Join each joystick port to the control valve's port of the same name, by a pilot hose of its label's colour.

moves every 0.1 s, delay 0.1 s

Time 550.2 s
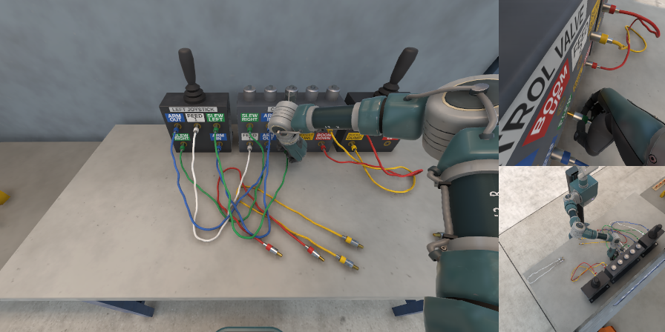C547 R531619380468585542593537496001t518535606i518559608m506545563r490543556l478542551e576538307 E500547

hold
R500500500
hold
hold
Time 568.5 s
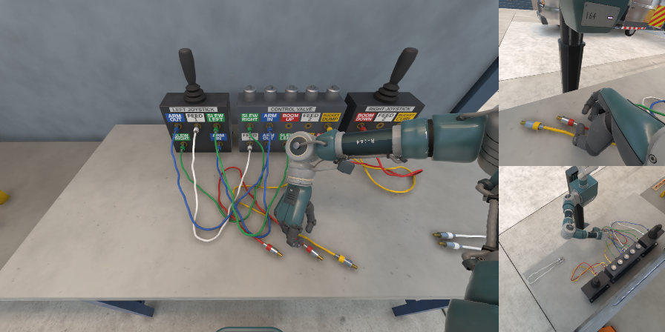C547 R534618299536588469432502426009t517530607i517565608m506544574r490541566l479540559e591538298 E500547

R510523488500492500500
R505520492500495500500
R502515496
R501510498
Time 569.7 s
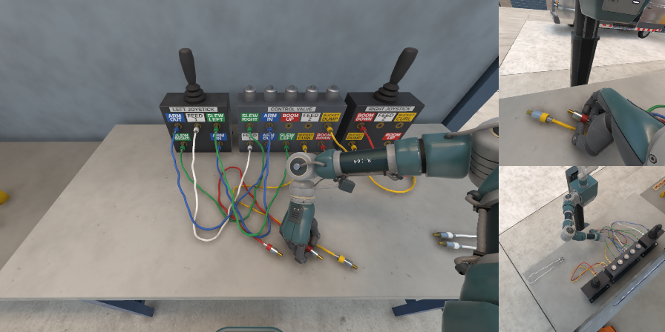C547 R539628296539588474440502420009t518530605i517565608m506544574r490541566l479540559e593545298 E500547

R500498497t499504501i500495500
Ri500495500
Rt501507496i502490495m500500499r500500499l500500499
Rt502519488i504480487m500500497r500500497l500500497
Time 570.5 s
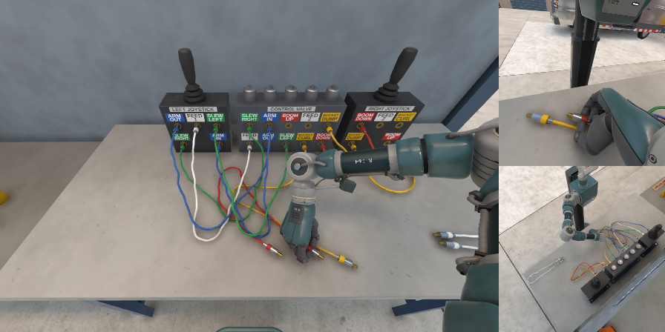C547 R539627295538588473440502420002t517535606i518559609m507544571r491540563l479540557e593545297 E500547

R499499500t503520487i505479486m500500497r500500497l501501498
R499496499t503516490i504482489m500500497r500500497l500500498
R499492499t502514492i503484491m500500497l500500498
R499486499i503484490m500500497r500501497l500500498
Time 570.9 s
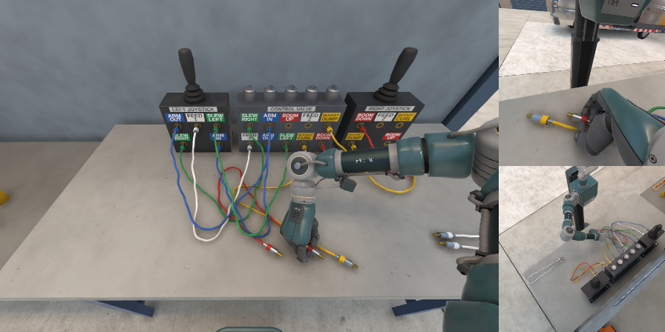C547 R539626295538588473440502420002t517535607i518559609m507544567r490540559l479540554e593545297 E500547

R501481500500499500500
R509478503500498500500i502484490m500500497r500501498l500501498
R518477508501497499500
R528479511501493499500
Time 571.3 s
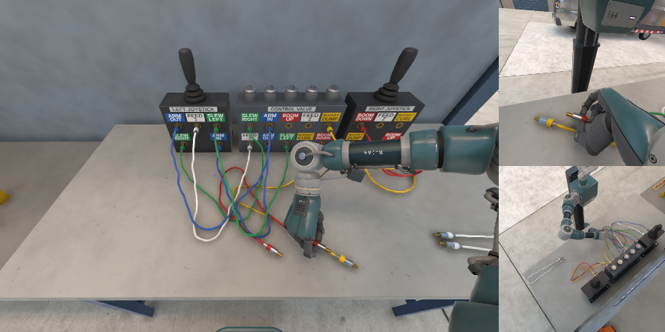C547 R541618296539588474441502419002t517535607i519559609m507544564r490541557l478541552e595541295 E500547

R535482513502490498500t503516490i504483489m500501499r499501499
R538485514502489498500t503519488i505480487e511489486
R539487514502488498500t503522486i505478484r500502499
R540489514503488498500t503524484i506476482
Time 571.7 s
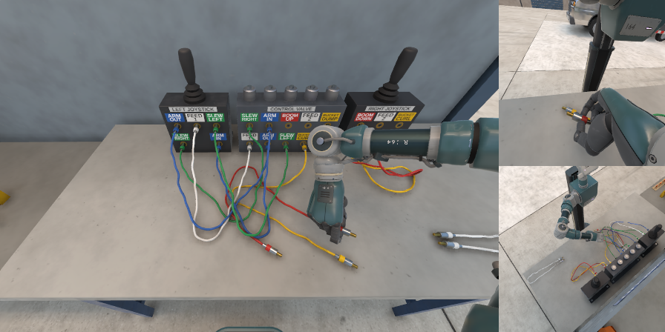C547 R556611302543588482453505412002t517535606i518559609m507545562r490542556l478541551e600537289 E500547

R541490514503489498500t504527481i507474479r500501500
R541490513502489499500t505529478i507472476
R541491512502488499500
R541491512503487499500
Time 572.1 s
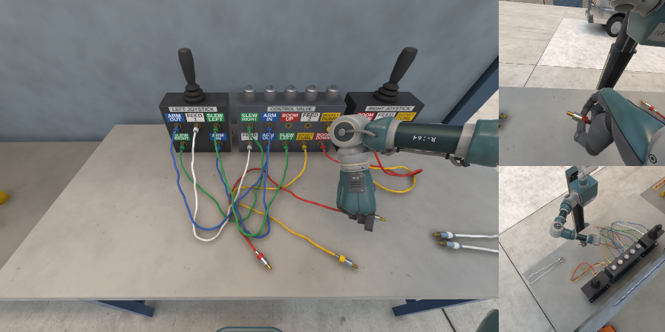C547 R574607309546588492468508406002t517535606i518559609m507545562r490543556l478541551e605535283 E500547

R541492512503487499500e510499485
R538493510502488499500e509497485
R533495508502489498500
R524496506502492499500
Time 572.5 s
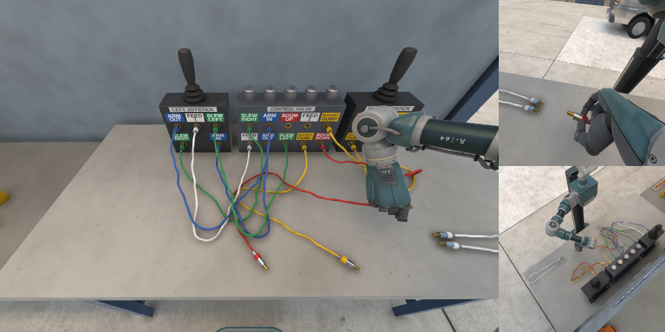C547 R591604314547588503485512402001t517536606i518559609m507545562r490543556l478541551e610535276 E500547

R515498504501495499500
R506498501501497499500t504526480i507472477l500501500
R501499500t503522484i506475481m500501499r500501499l500501499
Rt502519488i505479486m500501498r500501498l500501498
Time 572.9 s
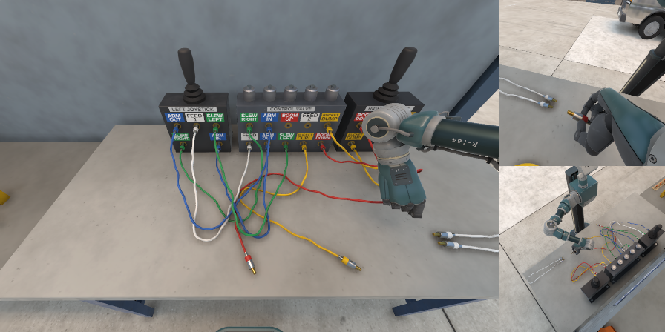C547 R597603316548587508492514401001t517536606i518559609m507545562r490543556l478542551e612535273 E500547

Rt502515491i504482489
Rt501513492i503484490m500500499l500500499
R500499499m500500501r500500501l500500501
R502499500
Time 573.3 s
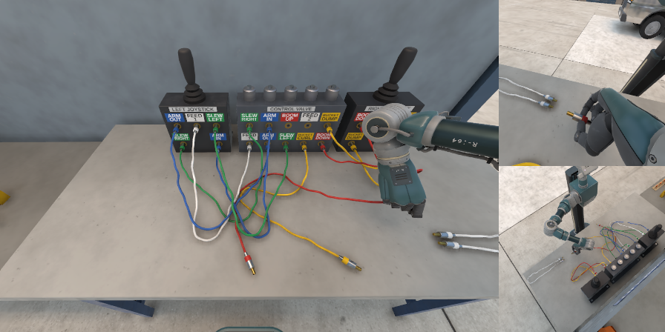C547 R597603316548587508492514401003t517535606i519559609m507546560r490544554l478542549e612535272 E500547

R506498501500499500500
R511497503500497500500
R517496506501496500500
R523495508501495500500
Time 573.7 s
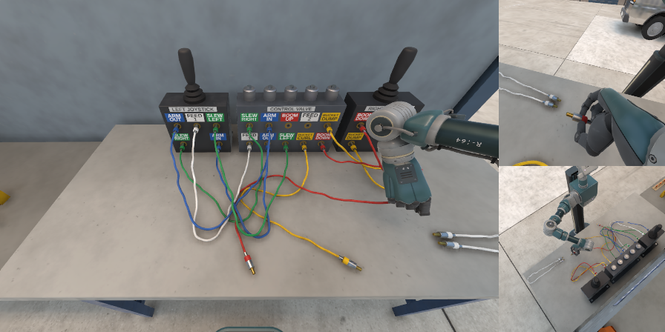C547 R601603317548587509495514401003t516534606i520559609m507546562r490544555l478543550e612536272 E500547

R528494509501494500500
R533492510501493500500
R537491511501493500500t503517490i502482489m500499501r500499500l501499501
R539491511501492500500t502516491i501483490e503498493
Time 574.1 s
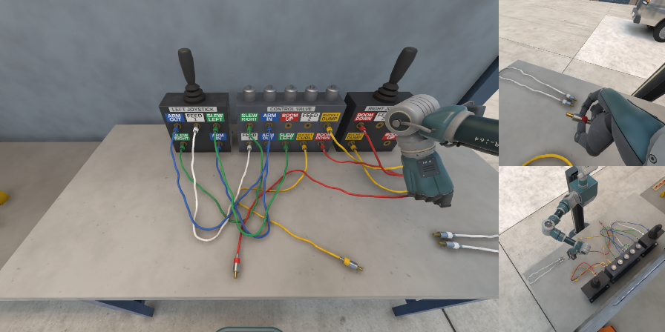C547 R614600322546588515503515401003t516534606i520559609m507546562r490544555l478543550e614536268 E500547

R539490511501491499500t503519489i503481487
R539489511501491499500t504522486i505478484
R540489510501491500500t504524483i505476481
R540489509501490500500t504527481i506474479
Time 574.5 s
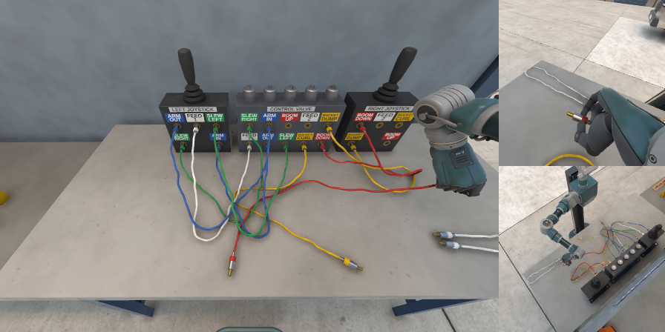C547 R631597327544587521515516402002t516535606i518558609m507545562r490543556l478542551e616536265 E500547

R538489508501491499500t505529478i507472476e504507494
R533490507501492499500
R527491506501493500500
R518493504501495500500t505527480
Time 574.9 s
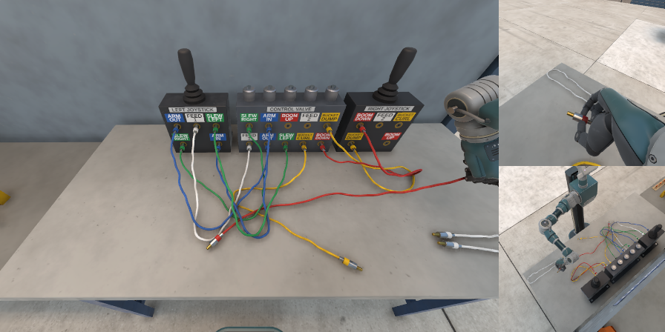C547 R646593331541587527527517405002t516535606i518559609m507545562r490543556l478542551e617538262 E500547

R510495501501497499500t504524483i505475480m500501499r499501499l500501499
Rt504520487i505478485m500501498r499501498l500501498
R500499499t503516490i504482488
R499499499t502514492i503484490
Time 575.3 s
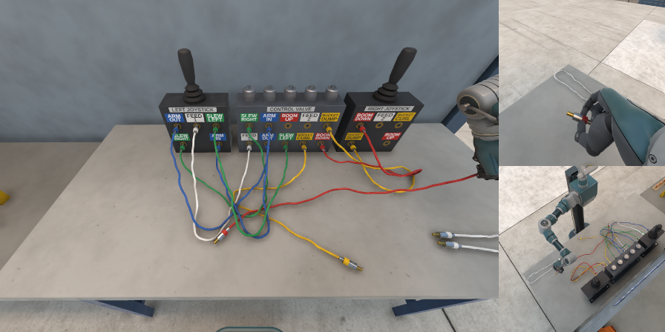C547 R650591332540587529531517406002t516535606i518559609m507546561r490544555l478542550e617538261 E500547

R499499499m500500501r500500501l500500501
hold
hold
R501499498
R503498498
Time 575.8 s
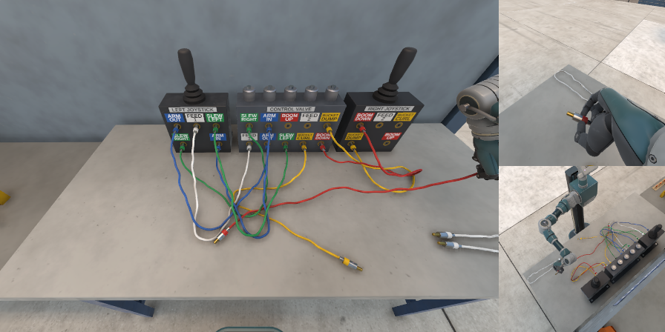C547 R651591332540587529531517406003t516534606i518558609m507546562r490544555l477543550e617538261 E500547

R508497497500499500500
R512496496500498500500e502505497
R518495494500497500500e504509494
R522495492500497500500e504507493
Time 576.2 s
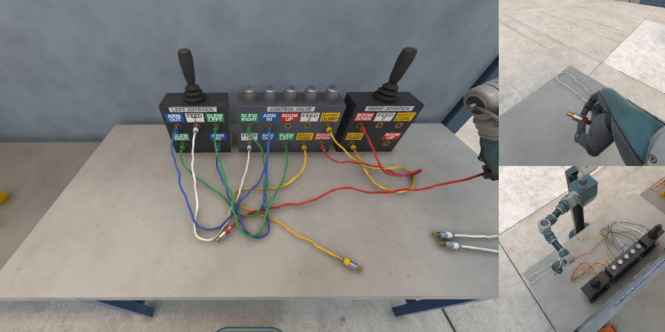C547 R654590332540587530532517407003t516534606i518558609m507546562r490544555l477543550e618539260 E500547

R527494491500497500500e503504494
R530493491500496500500t502517490i504482488m500499501l501499501e502502493
R533493490500496500500t503520487i505480485e502504493
R533492489501495499500t503523485i505477483e504507494
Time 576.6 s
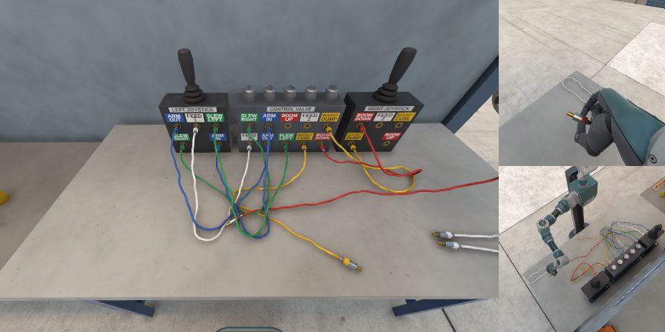C547 R665589329538587531537517408003t516534606i518558609m507546562r490544555l477542550e619541257 E500547

R533493488501495499500
R533494487500495499500
R533493487500495500500t504526482i506475480
R532493486500495500500
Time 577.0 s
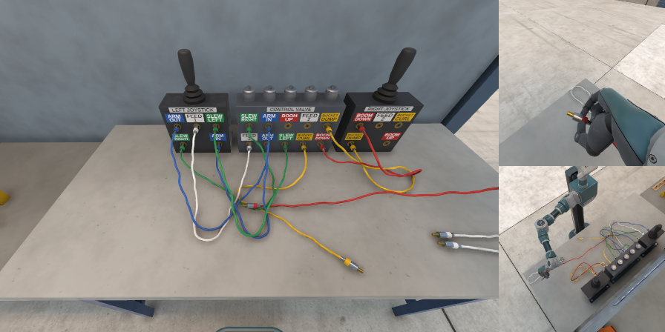C547 R680586325536587534543517411002t516534606i519558609m507545563r490544556l478542551e621543254 E500547

R531493486500495499500t503522486i504478484m500501499r500500499l500501499
R531494486500495499500t502518489i504481487m500501498r500501498
R529494486501495499500t502516491i503484489r500500499
R525495487501495500500i503484490m500499500
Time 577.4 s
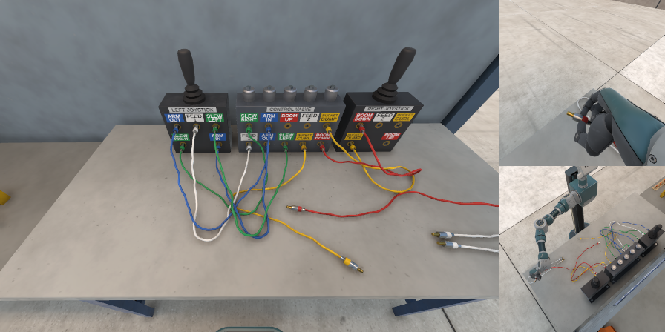C547 R694584319533587536549517415002t516534606i519558609m507546562r490544555l477542550e621544252 E500547

R518496490t502517490i503483489r500500501
R511497493500498499500t502515492i502485491
R505497496t502516491i503484489m500500501r500500501l501499501
Rt503519489i504481487
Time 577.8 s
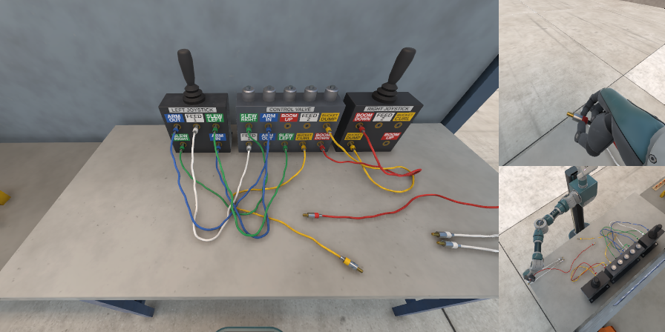C547 R702583316531587538554517417002t516534606i519558609m507545562r490544555l477543550e621544253 E500547

Rt503522486i503479484
Rt504524483i504476481
Rt505527481i506474479
Rt505529478i506473476
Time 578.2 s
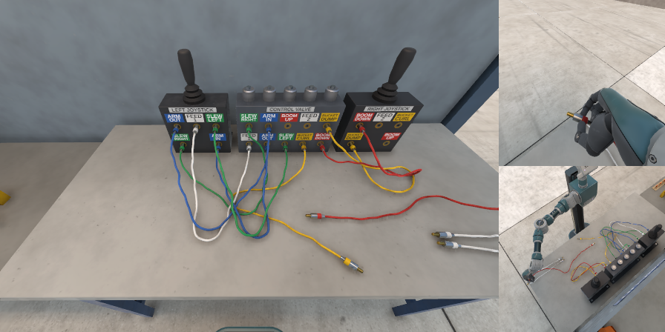C547 R703583315531587539554517418002t516534606i519558609m507545562r490544556l478542551e621544253 E500547

hold
R497499498
hold
hold
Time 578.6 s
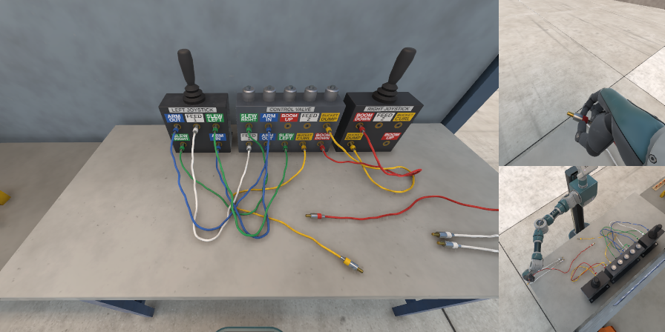C547 R703583315531587538554517418001t516535606i519559609m507545562r490544556l478542551e621544252 E500547

hold
hold
R495496499
R491494500
R487490502500499500500
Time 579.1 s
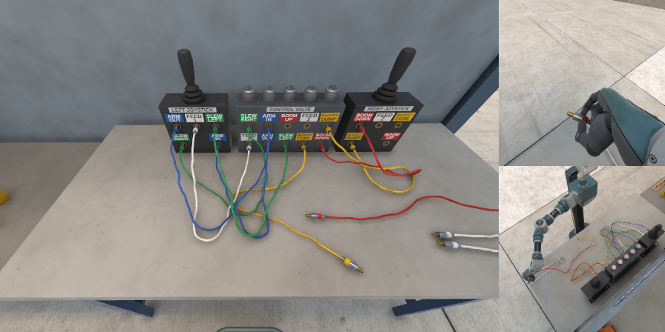C547 R702582315531587538554517418001t516536606i519559609m507545562r490544556l478542551e621544252 E500547

R482488503500498500500
R476484505500497500500
R471482506500497501500
R466479509500497501500
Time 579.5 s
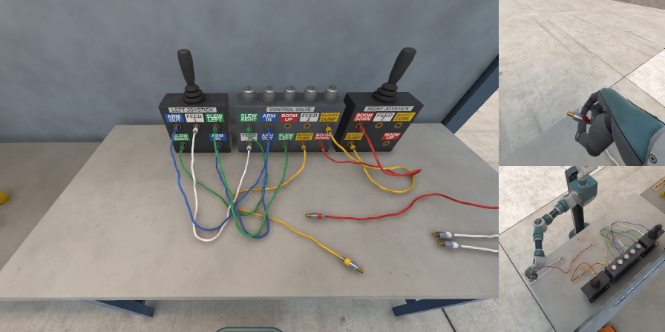C547 R694577318530587539557517419001t515536606i519559609m507545562r490544556l478542551e622544249 E500547

R460478511500496500500
R455478512500494500500
R452479513500493500500
R450482513500492500500e499493499
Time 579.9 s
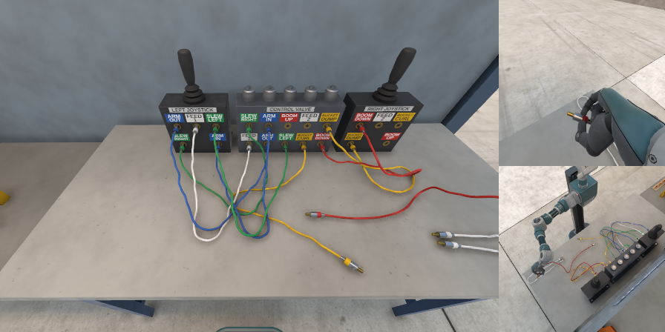C547 R678568323527587542562517423001t515536606i519559609m507545562r490544556l478542551e622544247 E500547

R449485514500491500500e499492501
R449487515500491501500
R448491516499491501500
R448495516500491501500
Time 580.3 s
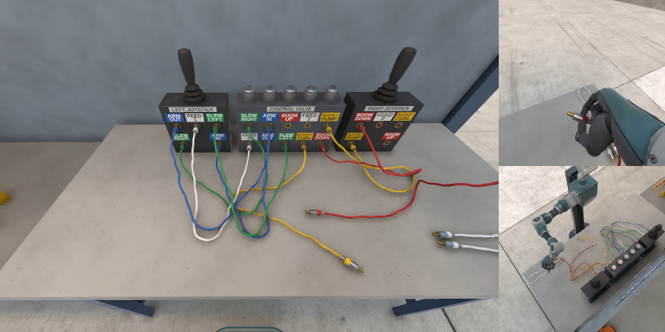C547 R657562330522587544571517431001t515536606i519559609m507545562r490544556l478542551e622542247 E500547

R448498515500490500500
R448501515500489501500
R449505515500487501500
R450508516501485502500
